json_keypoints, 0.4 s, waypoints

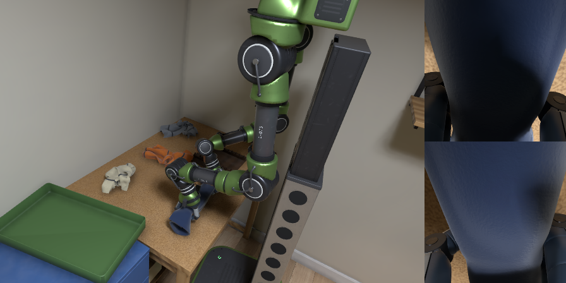R 243 -28 33, 2 0 -100, 99 -14 2, 9, tips 0 -12 143, 12 14 145, -12 15 145. L 271 176 33, 4 -1 -100, -99 13 -4, 7, tips 0 12 142, 12 -13 145, -12 -12 145. Base. Camera -36 956 939, 25 -81 -52, -92 -37 13
{"right": {"points": [240.9, -27.6, 153.0, 228.9, -25.8, 32.7, 257.3, -29.7, 33.3], "thumb": [0.0, -11.7, 143.1], "index": [11.5, 13.6, 145.2], "middle": [-11.5, 14.5, 144.8]}, "left": {"points": [265.4, 176.8, 153.3, 257.4, 177.8, 32.8, 284.1, 174.3, 34.0], "thumb": [0.0, 11.7, 142.5], "index": [11.5, -12.6, 145.0], "middle": [-11.5, -12.2, 144.6]}, "base": [0.0, 0.0, 0.000]}

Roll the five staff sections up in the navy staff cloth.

{"right": {"points": [206.8, -23.6, 148.5, 197.9, -22.0, 28.4, 217.7, -24.7, 28.6], "thumb": [0.0, -1.7, 139.1], "index": [11.5, 5.7, 142.5], "middle": [-11.5, 7.0, 142.2]}, "left": {"points": [234.4, 180.8, 149.2, 226.3, 181.8, 29.0, 246.1, 179.0, 29.3], "thumb": [0.0, 3.8, 139.5], "index": [11.5, -5.2, 142.2], "middle": [-11.5, -4.3, 142.7]}, "base": [-0.1, 0.0, 0.000]}
